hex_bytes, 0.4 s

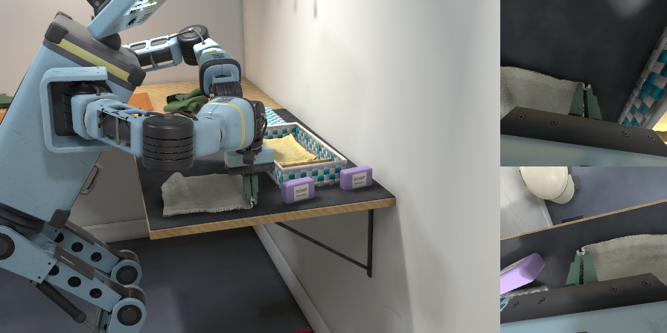R -21 571 1383, 1 100 0, -97 1 -24, 4. L -74 569 1594, 0 100 1, 97 0 23, 4. Base. Camera 590, -1 33 94, 100 4 0

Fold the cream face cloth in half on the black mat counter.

78F93B52F8008007E4FFF8686B65207FA7FD7CCF33800800800
